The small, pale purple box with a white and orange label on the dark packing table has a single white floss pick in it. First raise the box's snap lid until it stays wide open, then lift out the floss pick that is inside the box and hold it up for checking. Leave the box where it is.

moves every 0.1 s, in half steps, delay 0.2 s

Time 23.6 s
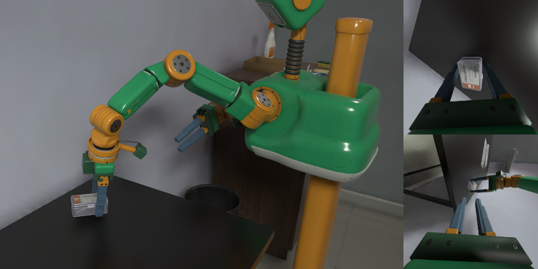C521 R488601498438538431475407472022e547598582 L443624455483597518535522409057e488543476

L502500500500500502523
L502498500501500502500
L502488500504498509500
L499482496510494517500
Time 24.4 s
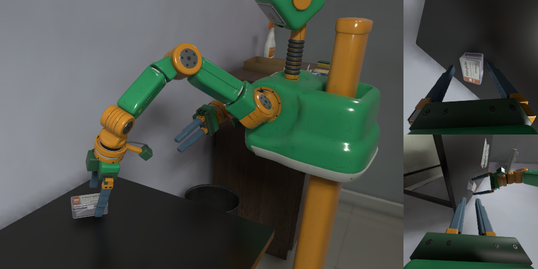C521 R488601498438538431475407472022e547598581 L443619455469592523535534413080e491538473

L497484487528494521500
L496488484531496518500
L496490484533496516500
L496490483533496516500e504542451
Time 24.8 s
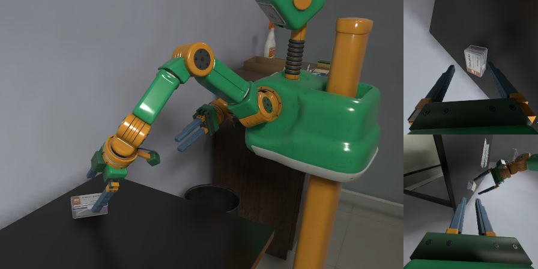C521 R488601498438538431475407472022e547598582 L442615453453580537531554422080e497535463

L498488483531496518500e500546461
L498488483531496518500e501548463
L500490485527496515500e502546467
L499492487520498511500
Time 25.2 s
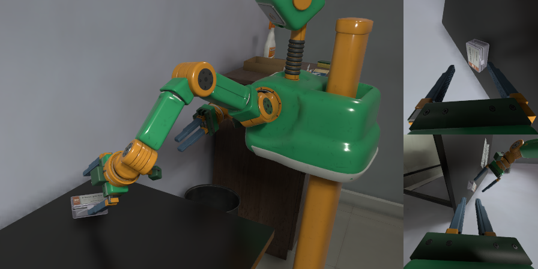C521 R488601498438538431475407472022e547598582 L440613449443563552525574438080e498543453

L502494492511498507500
L502496499
hold
hold
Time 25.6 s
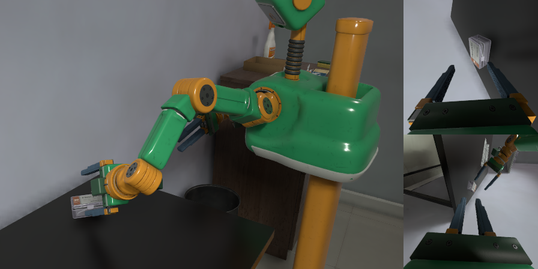C521 R488601498438538431475407472022e547598582 L440612447438552559521583448080e499550447

L500506508
L499510514500502500500
L497512520
L497506522
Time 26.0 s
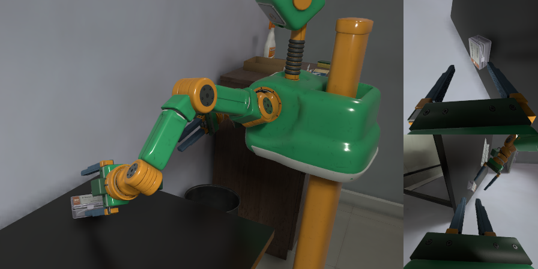C521 R488601498438538431475407472022e547598582 L440613448438552559521583448080e499550447

L498494518
L500480510
L500468508
L499462512
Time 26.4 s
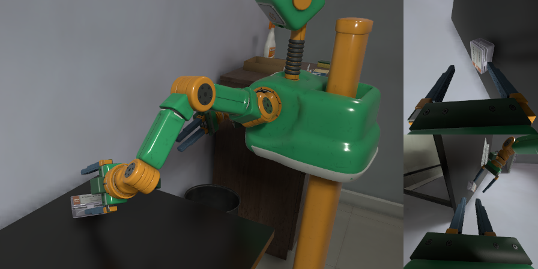C521 R488601498438538431475407472022e547598582 L439613451439552559520583448080e498549448

L496460517
L494462523
L493468529e490480531
L492472531
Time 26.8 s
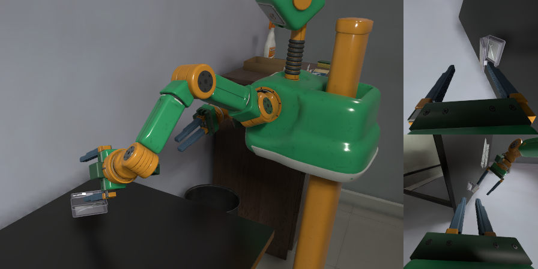C521 R488601498438538431475407472022e547598582 L437605454439552559521583448080e498544452

L489480534498502500500
L489486536494502499500
L488496540489500495500
L487504542483500494500
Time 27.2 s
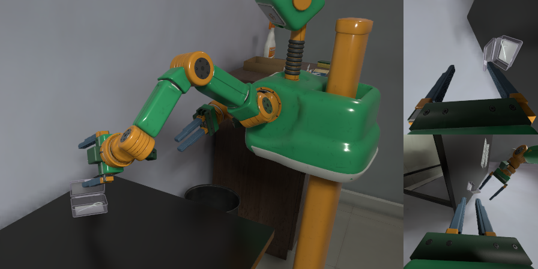C521 R488601498438538431475407472022e547599582 L435601461439553559521582447080e497539458

L487512544475500492500
L490518541470498488500
L499520520468492486500
L507520498470484486460
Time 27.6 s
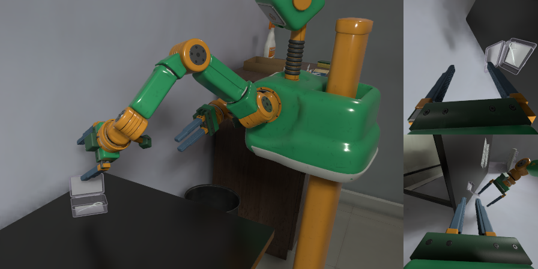C521 R488601498438538431475407472022e547599582 L432601468442562552524574438080e495534469

L512520484470478486460
L514520479470476486460
L516520477470476486474
L516518477472476487500
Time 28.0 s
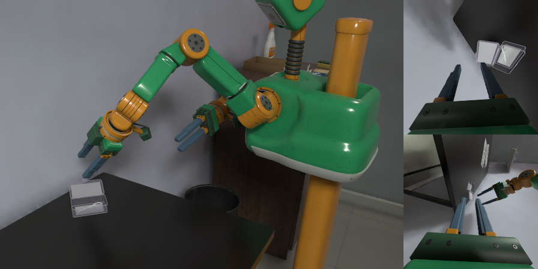C521 R488601498438538431475407472022e547599582 L432606469445579528540554426040e495532483

L516518477473474485500e500514558
L516516477471474484500
L516516475470476486500
L518516478470476486500
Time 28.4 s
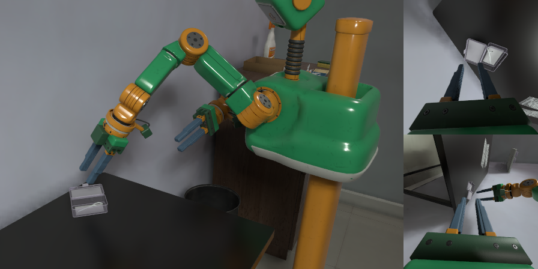C521 R488601498438538431475407472022e547598581 L435610464451587501558534426024e495533496

L518516478470476486500
L518514478472476487500
L517512480474478487500
L515510483480482491500
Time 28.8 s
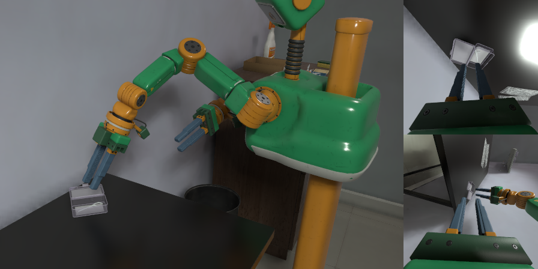C521 R488601498438538431475407472022e547598581 L438613460461589475573512432022e495541508

L509506490487490495500
hold
hold
hold
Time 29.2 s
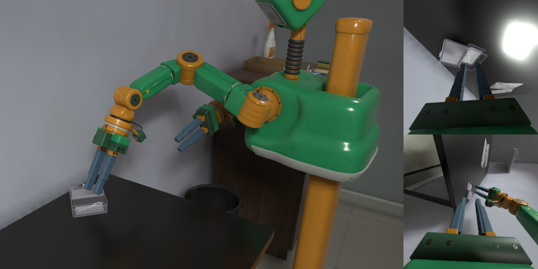C521 R488601498438538431475407472022e547598581 L440615457470587460580500440022e494550515

L497504497502502499489
L490510491505506497500
L483514485505512497500
L482518483505512497500
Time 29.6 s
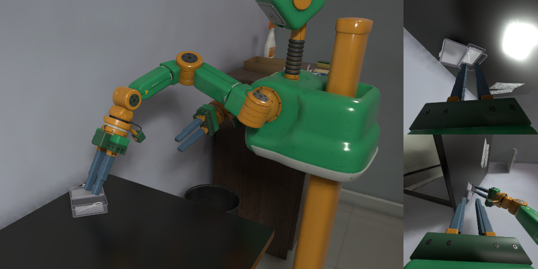C521 R489601498438538431475407472022e547598581 L439615457470587461579500439018e494550514

L487522486505510497500
L492524492
L495526497
L499524498
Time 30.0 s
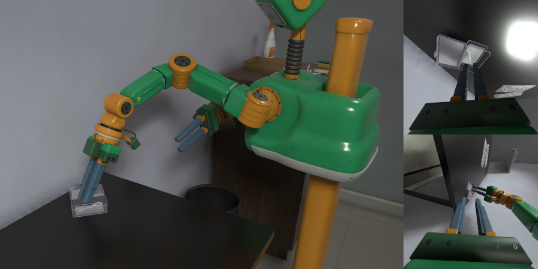C521 R488601498438538431475407472022e547598581 L436620453470589467574500433011e490551508

L502520500
L502514500
L504506501500502500500
Le498498493
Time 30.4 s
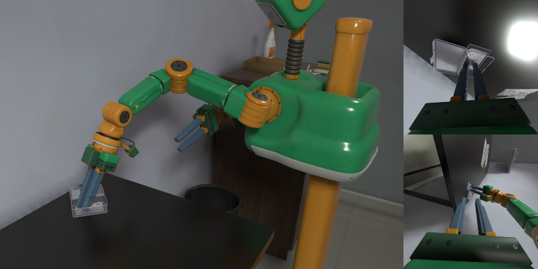C521 R489601498438538431475407472022e547598581 L435625453469589466574500433011e488554506

hold
L502506499
L502506499500500500495
hold
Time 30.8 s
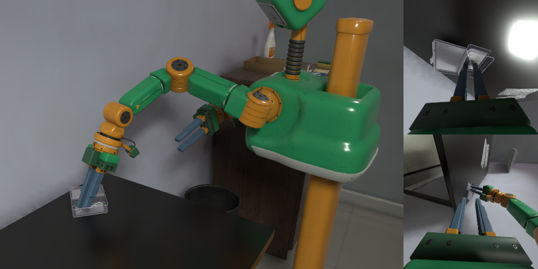C521 R489601498438538431475407472022e547599581 L435625453469589467574500432011e488553506

hold
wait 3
L502504500
hold
L502502500
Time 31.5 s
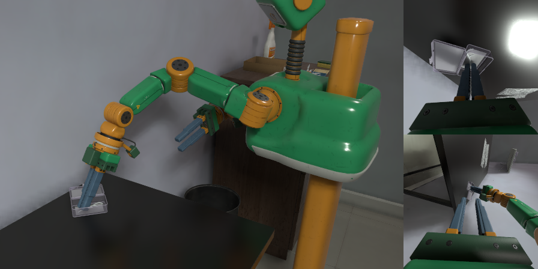C521 R489601498438538431475407472022e547598581 L435625453469589466573500432003e488553506

L502496500
L502488500
L502472500
L504456501
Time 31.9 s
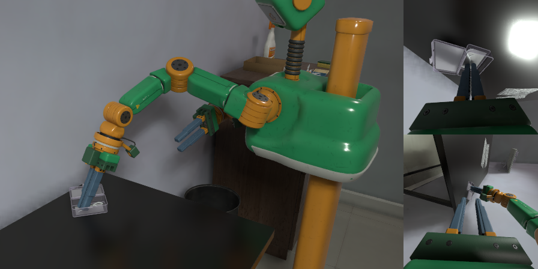C521 R488601498438538431475407472022e547599581 L435625453469589467573500432003e488553506

L502440499
L502428499500498500500
L507420498498492501500
L513414497495486503500e519472513
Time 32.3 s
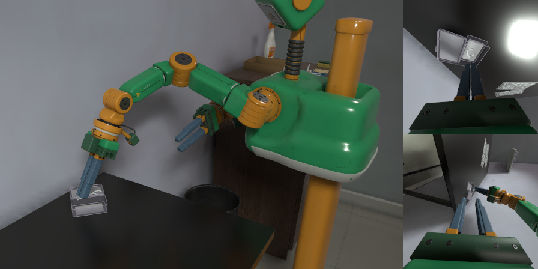C521 R489601498438538431475407472022e547599581 L435615453469589467574500432003e490549507

L519412497490482506500e520476517
L522408495488476507500e522482520
L524408494488474507500
L524410494488474507500
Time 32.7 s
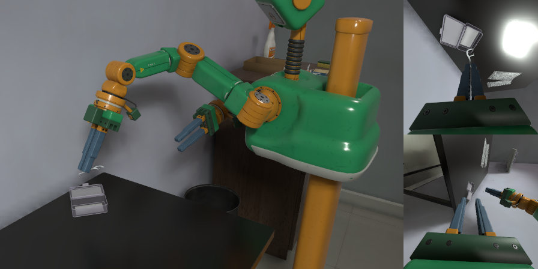C521 R488601498438538431475407472022e547598581 L438597452470587460580500440003e494543509

L522424493490478506500
L517442496493482504500
L511468497495490503500
L504488499
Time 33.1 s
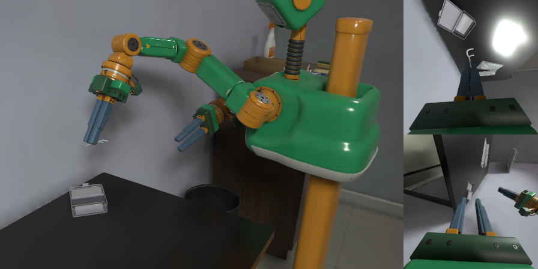C521 R488601498438538431475407472022e547598581 L442580451474582449589500454003e497541512

hold
hold
hold
hold
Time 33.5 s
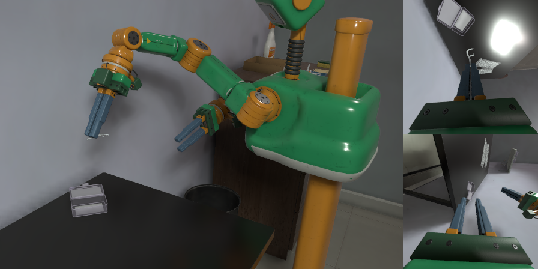C521 R488601498438538431475407472022e547598581 L442577451475581448590500457003e497541512

hold
hold
hold
hold
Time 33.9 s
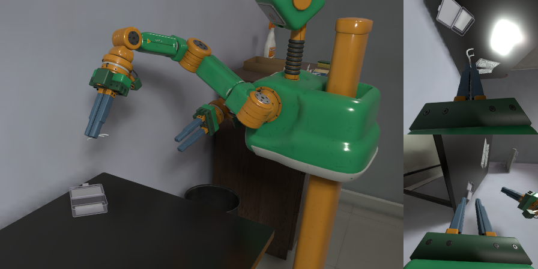C521 R488601498438538431475407472022e547598581 L442577451475581447590500457003e497541512

hold
hold
hold
hold
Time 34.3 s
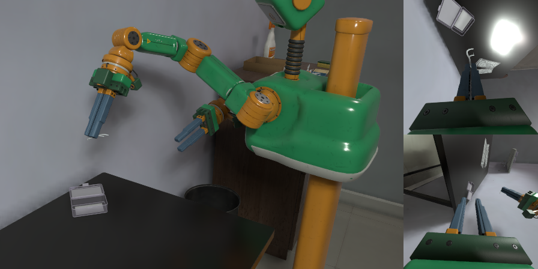C521 R488601498438538431475407472022e547598581 L442578451475581447590500457003e497541512

done
